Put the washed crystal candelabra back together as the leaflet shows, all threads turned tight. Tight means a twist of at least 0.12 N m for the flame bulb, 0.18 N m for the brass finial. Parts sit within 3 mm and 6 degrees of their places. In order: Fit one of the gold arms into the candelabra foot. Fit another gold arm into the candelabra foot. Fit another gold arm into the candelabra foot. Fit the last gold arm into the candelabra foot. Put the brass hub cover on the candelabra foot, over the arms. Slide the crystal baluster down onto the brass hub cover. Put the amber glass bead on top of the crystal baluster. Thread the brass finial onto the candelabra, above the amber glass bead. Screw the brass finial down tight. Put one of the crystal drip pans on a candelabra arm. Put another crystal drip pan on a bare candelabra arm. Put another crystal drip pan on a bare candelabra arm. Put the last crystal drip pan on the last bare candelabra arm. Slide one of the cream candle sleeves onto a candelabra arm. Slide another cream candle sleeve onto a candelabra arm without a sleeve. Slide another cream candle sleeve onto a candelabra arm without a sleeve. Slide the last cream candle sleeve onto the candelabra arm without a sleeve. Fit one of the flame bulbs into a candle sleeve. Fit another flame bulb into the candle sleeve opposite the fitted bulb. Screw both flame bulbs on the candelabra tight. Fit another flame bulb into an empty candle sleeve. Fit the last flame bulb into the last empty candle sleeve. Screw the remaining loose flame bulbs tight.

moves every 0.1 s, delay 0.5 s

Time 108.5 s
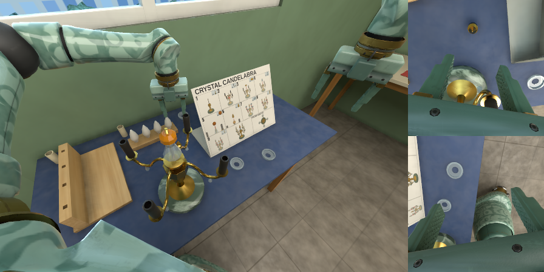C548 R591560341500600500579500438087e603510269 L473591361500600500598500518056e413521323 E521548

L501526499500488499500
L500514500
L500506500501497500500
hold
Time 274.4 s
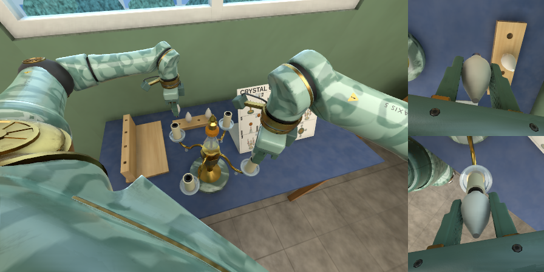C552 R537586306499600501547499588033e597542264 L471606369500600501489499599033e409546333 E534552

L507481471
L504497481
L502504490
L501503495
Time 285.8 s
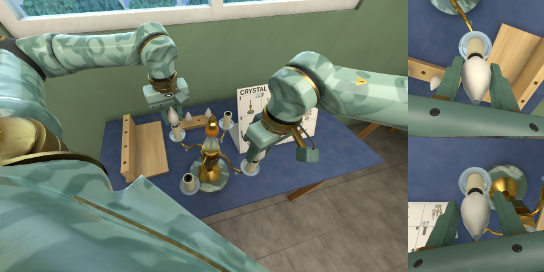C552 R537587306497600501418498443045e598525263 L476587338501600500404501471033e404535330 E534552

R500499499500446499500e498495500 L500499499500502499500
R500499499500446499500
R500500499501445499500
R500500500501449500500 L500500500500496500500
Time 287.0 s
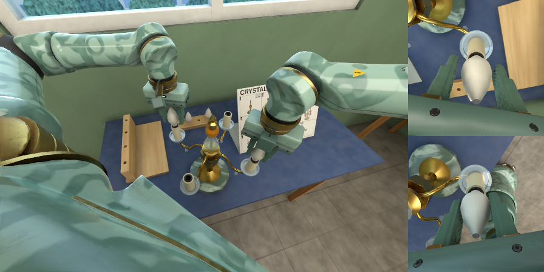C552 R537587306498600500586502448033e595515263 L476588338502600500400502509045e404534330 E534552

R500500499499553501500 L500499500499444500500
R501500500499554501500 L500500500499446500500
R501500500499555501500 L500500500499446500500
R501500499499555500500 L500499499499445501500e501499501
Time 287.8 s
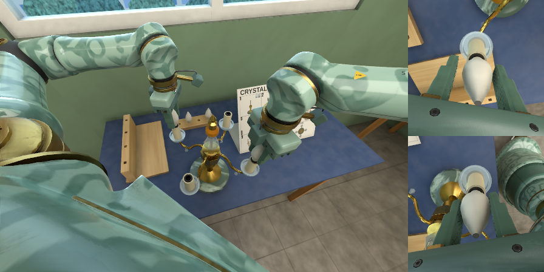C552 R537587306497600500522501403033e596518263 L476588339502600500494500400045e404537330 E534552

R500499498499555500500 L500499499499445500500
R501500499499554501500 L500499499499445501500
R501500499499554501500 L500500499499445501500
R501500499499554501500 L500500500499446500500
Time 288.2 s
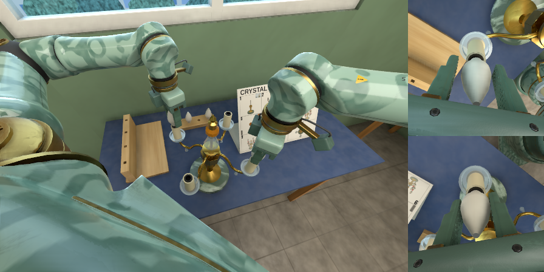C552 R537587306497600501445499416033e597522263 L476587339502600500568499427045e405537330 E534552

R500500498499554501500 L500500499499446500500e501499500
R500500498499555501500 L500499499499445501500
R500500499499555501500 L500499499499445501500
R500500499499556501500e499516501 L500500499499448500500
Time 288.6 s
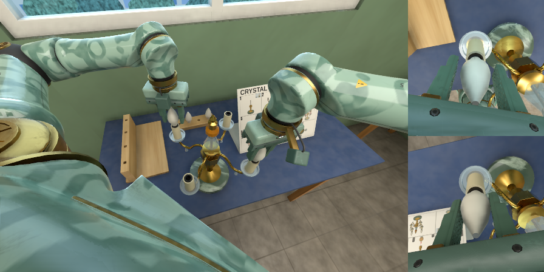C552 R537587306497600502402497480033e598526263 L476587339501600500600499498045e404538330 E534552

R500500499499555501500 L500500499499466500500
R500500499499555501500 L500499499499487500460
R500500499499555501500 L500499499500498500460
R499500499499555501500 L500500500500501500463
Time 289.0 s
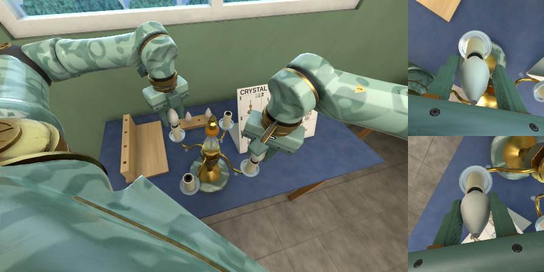C552 R537587306498600502417497555033e598530263 L476587339501600500572499569045e404539330 E534552

R499500499499554501500
R499500499500550501500 L500500499500500500500
R500501500500533501500
hold
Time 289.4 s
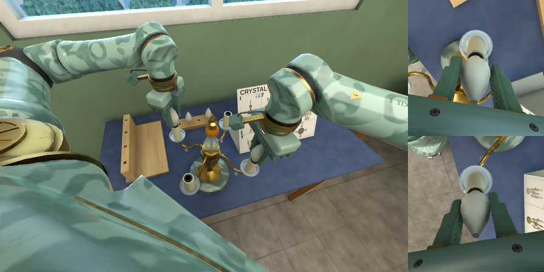C552 R537587306499600502483498598033e598537264 L476587339501600499538500592034e404540330 E534552

R499500500500502500500
L500500500
L500500500500504500500
L500500500501522500500
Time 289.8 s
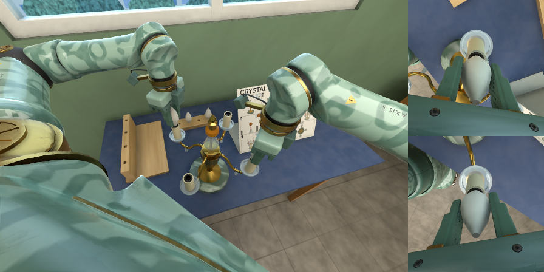C552 R537587305499600502553499585033e597542264 L476588339501600499539500592033e404540330 E534552

R500501500500499500512 L500500500501543500500
L500500500501553499500
L500500500501555499500
R500499499 L500500500502555500500
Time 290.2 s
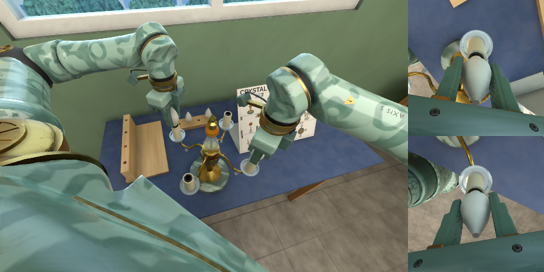C552 R537587306499600501558499582033e597543264 L476588339501600499539500592033e404540330 E534552

R500499499500497500500 L500499500502555500500
R500499500500478500500e501498500 L500500500502555499500
R500500500500458500500 L500500500501555499500
R500500500501447499500 L500500499501556499500
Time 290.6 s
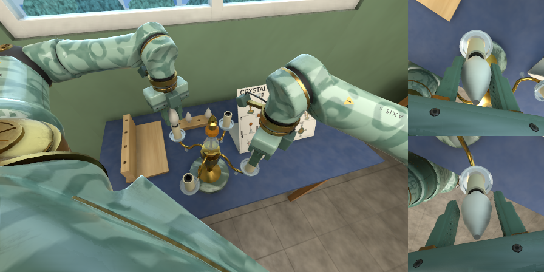C552 R537587306499600501557499582045e597543264 L476588339501600499585499553033e404539330 E534552

R500499500501445499500 L501500500501555499500
R500499499501445499500 L501500499501555499500
R500499499501445500500 L501500499501556499500
R500499500501446500500 L501500499501556499500
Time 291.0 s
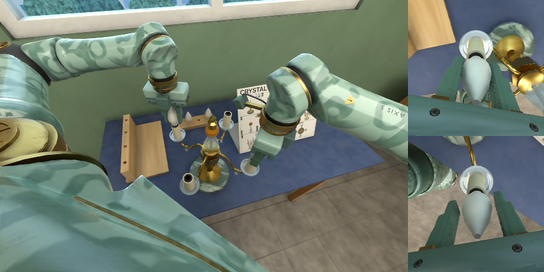C552 R537587306499600501539499592045e597542264 L476587339501600500597499477033e404538331 E534552

R500499500501445499500 L501500499501556499500e500494500
R500500500501445499500 L500500499501555499500
R500500499501445499500 L500500499501555499500
R500499500501446500500 L500500499501555499500
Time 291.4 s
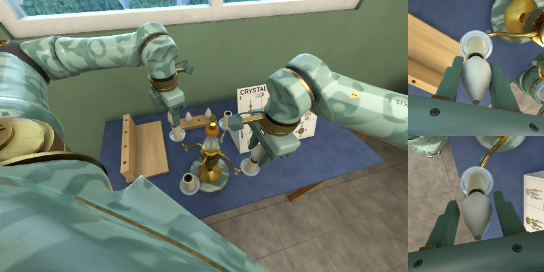C552 R537587306499600502462498592045e598536264 L476588339501600500551499414033e405537331 E534552

R500499499500446500500 L501500499501555499500
R500499500500445499500 L501500500501555499500
R500500499501445499500 L501500500501555500500
R500500499501445500500e498493500 L500500499501556499500
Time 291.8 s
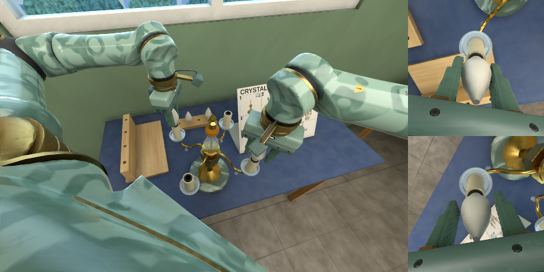C552 R537587306498600502407497537045e598530263 L476587338501600500473500404033e404535330 E534552

R500499499501445500500 L500500499501556499500
R500499499501445499500 L500500499501556499500
R500500499501446499500 L500500500501551499500
R500499500501446499500 L500500500501533499500
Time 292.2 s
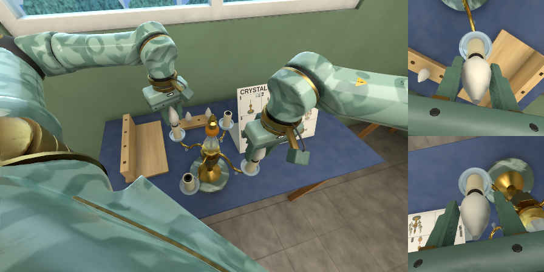C552 R537587306497600501408498460045e598525263 L476587338501600500412501452033e404535330 E534552

R500500500501445500500 L501499500500513500512
R500499500500446500500 L501499499500502500500
R501500499500446499500
R500499499501446499500
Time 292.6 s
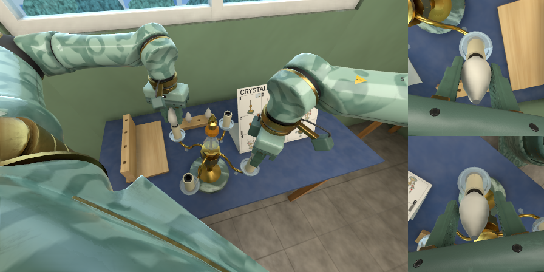C552 R537587305497600501464500407045e597521263 L476588338501600499405501530033e404534330 E534552

R500499499501448499500 L499500500500496499500
R500500500500466500500 L500500500500477500500
R500500500500487500460 L500499500499457500500
R500500499500498500460 L500499499499447500500
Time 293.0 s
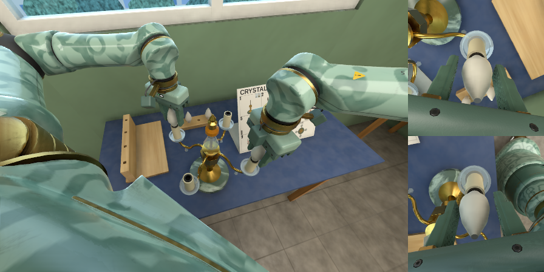C552 R537587306498600500541501409045e595517263 L476588338501600499412501548045e404534331 E534552

R500499499500501500460e501504501 L500500499499445500500
R500499499500501500490 L500500499499445500500
R500499500500500500490 L501499500499445500500
R500499500500500500490 L500500499499445501500
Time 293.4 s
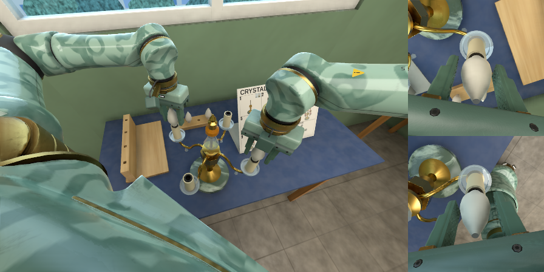C552 R537587306498600500585502448045e595514263 L476588339502600500404502528045e404534330 E534552

L500500500499445500500
L500500500499445500500
L500499499499445500500e499499500
L501499499499445500500
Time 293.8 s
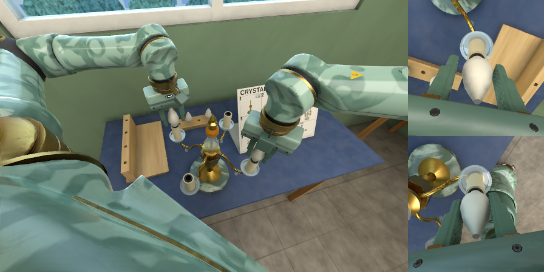C552 R537588306498600500585501448033e595516263 L476588338502600500413501451045e404535330 E534552

L500499500499445500500
L500500500499446501500
L500500500499445501500
L500500499499444500500
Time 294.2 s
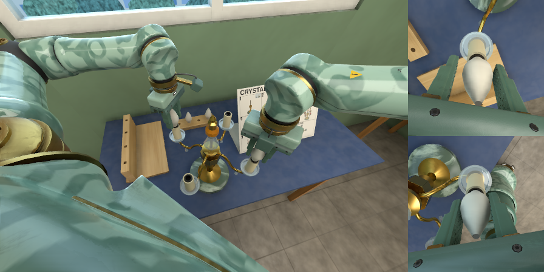C552 R537587306499600500585501448033e595516263 L476588339502600500474500403045e404537330 E534552

L500499499499445500500
L499499499499445500500
L500500500499445500500
L500500500499445501500
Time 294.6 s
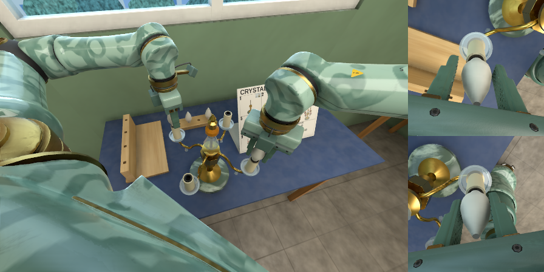C552 R537587305499600500585501448033e595515263 L476588339501600500551499414045e404536330 E534552

L500500499499445501500e502500501
L500500499499445500500
L500499499499445500500
L499499499498446500500
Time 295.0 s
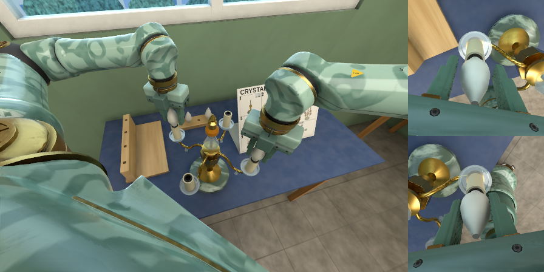C552 R537587305498600500585501448033e595515263 L476588339502600500597498478045e404538330 E534552

L500500500499448500500
L500500500499467501500
L500500499500487501500
L500499499500498500500
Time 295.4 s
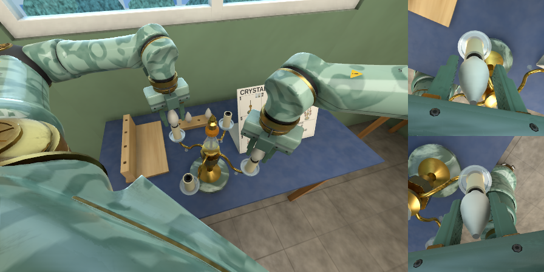C552 R537587306498600500585501448033e594516263 L476588339502600500584499555045e404539330 E534552

hold
hold
L500500499500501500460
L500500499500500500460
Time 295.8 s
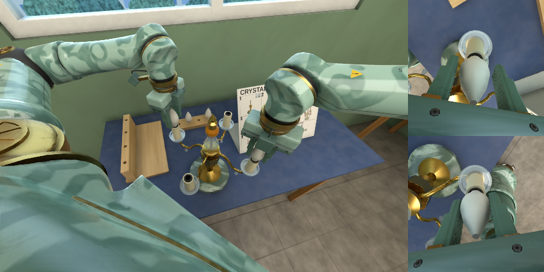C552 R537587306498600500585501448033e595516263 L476588339501600499539500592045e405540330 E534552

L500499500500500500466
hold
hold
hold
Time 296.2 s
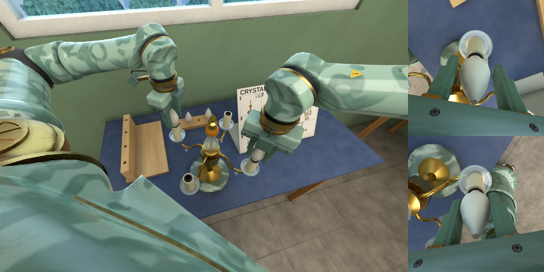C552 R537587306498600500585501448033e595516263 L476588339501600500539500592045e405540330 E534552

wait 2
R500500499500522501500 L500500499501522500500
R500500499500544501500 L500500500501544500500
R500499499500554501500 L500500500501554499500
R501499500499555501500 L500500500501555499500
R501499500499554500500 L500499499502555500500
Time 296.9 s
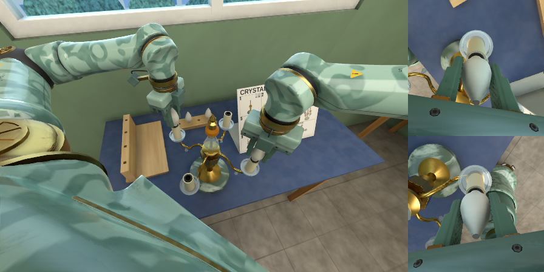C552 R537587306498600500585501448033e595516263 L476588339501600499539500592033e405540330 E534552

R501500499499555500500 L500499500502555500500
R501500499499555501500 L500500500502556499500
R501499499499555501500 L500500500502556499500
R501499499499555500500 L500499499502556500500
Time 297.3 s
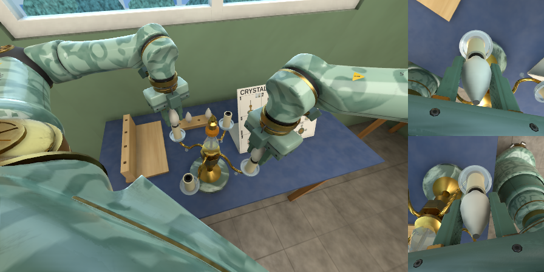C552 R537587305497600500541501409033e596518263 L476588339502600499585499553033e405540330 E534552

R501499498499554500500 L500499499501555500500e499494500
R501499498499555501500e503513500 L500500499501555500500
R501500498499555501500 L501500500501555499500
R501500498499555501500 L501500499502555499500
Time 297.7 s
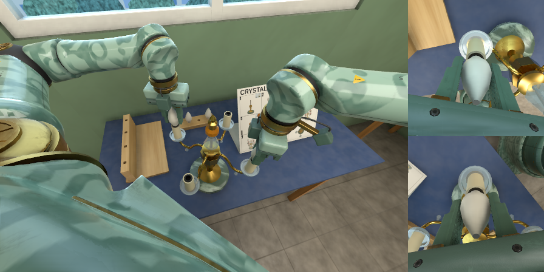C552 R537587306497600501463499407033e597521263 L476588339501600499597498476033e405539330 E534552

R501499499499555501500 L501500499502555499500
R501499499499555501500 L501500499501556499500
R501500499499555501500 L501500499501556500500
R500500498499555501500 L501500499501555500500
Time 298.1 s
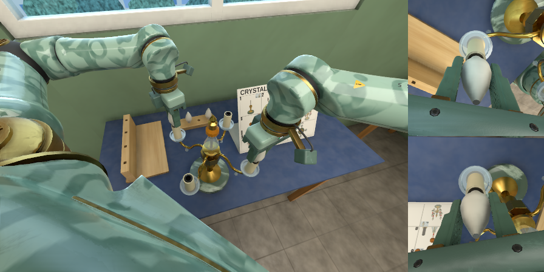C552 R537588306497600502408498461033e598525263 L476588339501600499551499414033e405537330 E534552

R500500498499554501500 L500500499501555499500
R500500499499553501500 L500500499501554499500
R500500499499554501500e499517501 L500500499501554499500
R500500499499554501500 L501499499501554499500
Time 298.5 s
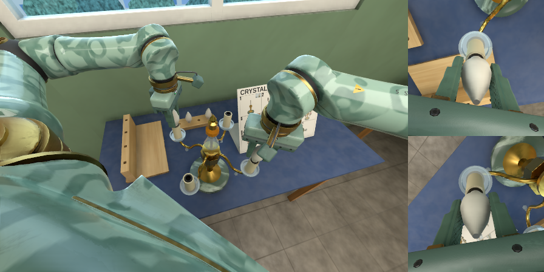C552 R537588306498600502408497538033e598529263 L476588339501600500473500404033e405536330 E534552

R500500500500553501500 L500499499501553499500e499495499
R499500501500554501500 L499500499501554500500
R499500501500551500500 L499500499501552500500
R499500501500537500500 L499500499501537500500
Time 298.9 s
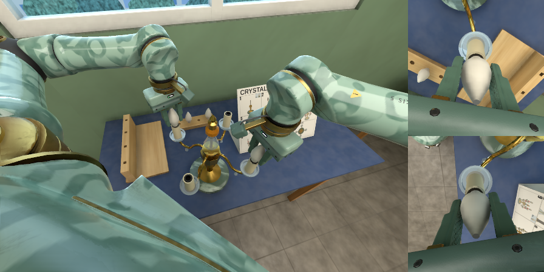C552 R537588305499600502461498592033e598534264 L476588339501600500413501451033e404536330 E534552

R499500502500520500500 L499500500500519500500
L499500500500508500500
hold
hold
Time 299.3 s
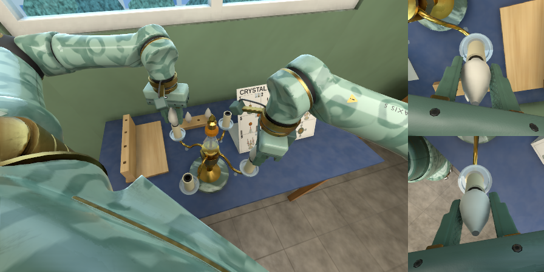C552 R537587305499600501534499594034e597540264 L476588339502600500403502524034e404534331 E534552

L499500500500501500516
hold
hold
hold
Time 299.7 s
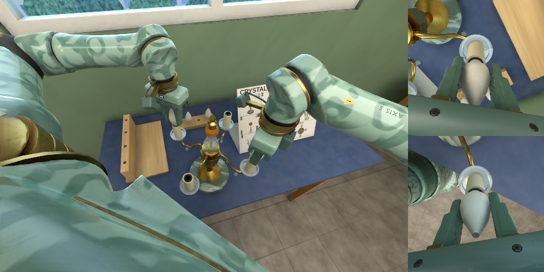C552 R537587305499600501556500583033e597543264 L476588339502600500412502547033e404534331 E534552

R500500501501501500512
hold
hold
R500500499
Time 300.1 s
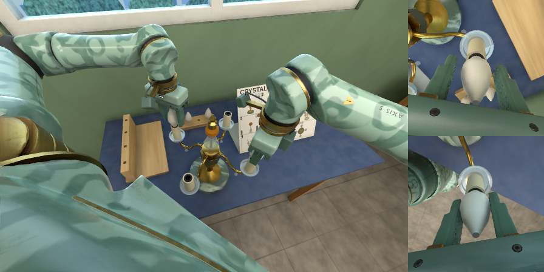C552 R537587305499600501556500583033e597543264 L476588339502600500412502547049e404534330 E534552

L501498499500499500500
L500491499500492500500
R500500500500497500500 L500482499500484500500
R500500500500481500500 L499472499500475500500
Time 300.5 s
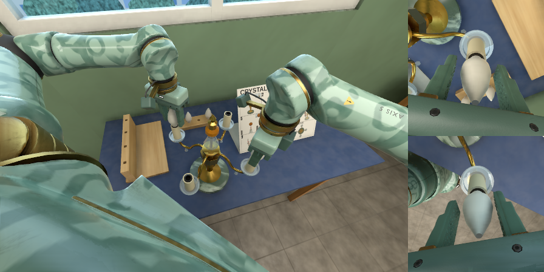C552 R537587306499600501557499582045e597543264 L476589338502600500412502548049e404534330 E534552

R500499499500466500500 L499469501500469500511
R500499499500473500500 L498479508500463500500
R500499500500489500460 L496496517499461500500
R500500500500498500460 L493513527499459500500
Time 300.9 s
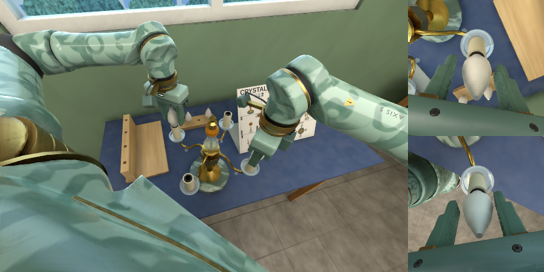C552 R537587305499600502557499582045e597543264 L476586338502600500409502541049e404534330 E534552

R499500500500500500460 L491524532500459500500
L491529534500458500500
L491530535500459500500
L491531536500460500500
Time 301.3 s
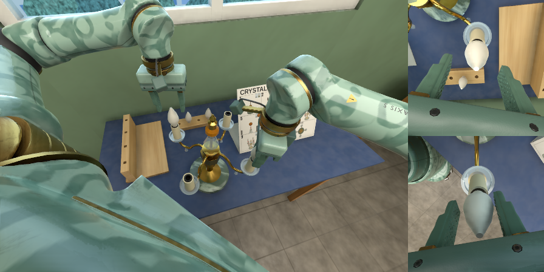C552 R537588305499600501526499596045e597540264 L476576341502600501400502495060e404531331 E534552

R500499500500500500466 L492532537500461500500
L494533538500460500500e510508507
L496533538501460500500e515508510
R500500499 L500531535501459500500
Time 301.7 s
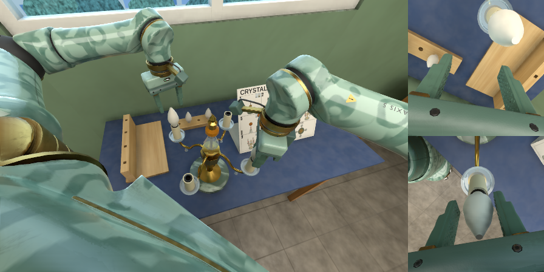C552 R537588305499600501526499597045e597540264 L472586354501600500421501439060e404534330 E534552

L503529531500459500500
L507526528500458500500
L511523525501459500500
L517522524501459500500
